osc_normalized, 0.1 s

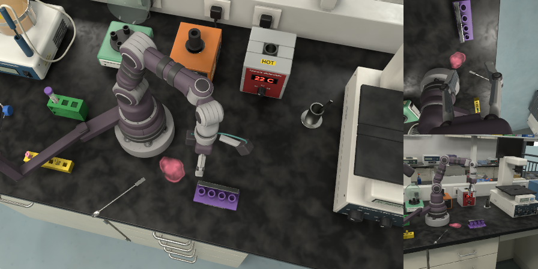R 237 48 1080, 4 -15 -99, 81 -58 12, 47. Camera 501 -97 1901, -35 20 -91, 53 85 -1

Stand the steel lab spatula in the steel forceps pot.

[-0.008, -0.123, -0.086, -0.040, 0.043, 0.076, 0.38]
